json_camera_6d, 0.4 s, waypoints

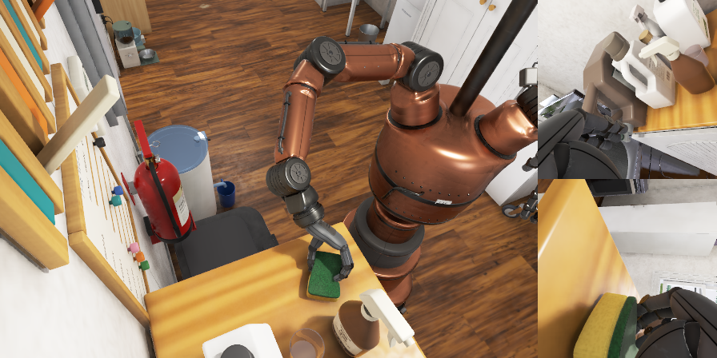R 122 192 756, -12 96 25, 97 17 -19, 47, tips 13 8 105, 18 68 105, 3 68 106, -11 62 102. L 402 16 554, -4 60 80, 38 -74 56, 81, tips 13 10 103, 18 -89 104, 3 -89 105, -11 -90 102. Camera 739, 4 -60 -80
{"right": {"position": [0.122, 0.192, 0.756], "rotation": [0.227, -0.221, 0.948, 0.967, 0.169, -0.192], "gripper": 0.047, "thumb": [0.013, 0.008, 0.105], "index": [0.018, 0.068, 0.105], "middle": [0.003, 0.068, 0.106], "ring": [-0.011, 0.062, 0.102]}, "left": {"position": [0.402, 0.016, 0.554], "rotation": [-0.925, -0.324, 0.197, 0.377, -0.735, 0.563], "gripper": 0.081, "thumb": [0.013, 0.010, 0.103], "index": [0.018, -0.089, 0.104], "middle": [0.003, -0.089, 0.105], "ring": [-0.011, -0.090, 0.102]}}

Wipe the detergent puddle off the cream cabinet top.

{"right": {"position": [0.122, 0.195, 0.760], "rotation": [0.232, -0.224, 0.946, 0.966, 0.170, -0.197], "gripper": 0.029, "thumb": [0.013, 0.016, 0.104], "index": [0.018, 0.064, 0.105], "middle": [0.003, 0.064, 0.106], "ring": [-0.011, 0.061, 0.102]}, "left": {"position": [0.403, 0.016, 0.555], "rotation": [-0.925, -0.324, 0.196, 0.377, -0.735, 0.564], "gripper": 0.081, "thumb": [0.013, 0.010, 0.103], "index": [0.018, -0.089, 0.104], "middle": [0.003, -0.089, 0.105], "ring": [-0.011, -0.090, 0.102]}}
